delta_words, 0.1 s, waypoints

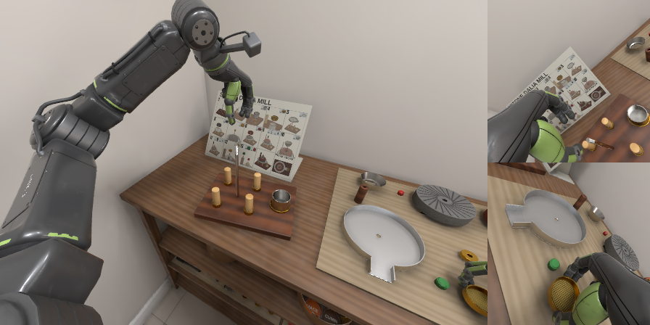R 516 488 176, -1 100 0, -14 0 99, 53, tips 15 13 124, 24 81 126, 6 81 125, -10 42 58, -22 41 52. L -13 201 487, -1 100 0, -54 -1 -84, 40, tips 15 -19 124, 24 -74 125, 6 -74 125, -10 -40 66, -21 -39 59. Base. Head 28 36. Camera 526, 0 58 81, 100 0 0

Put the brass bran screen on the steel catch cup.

R left 15 up 26 away 11 tipright 1 close 15t500506500i499496499m500496499r500500500l501500500 L left 1 cw 1 open 1t500500500i500500500m500500500r500500500l500500500 B500500501
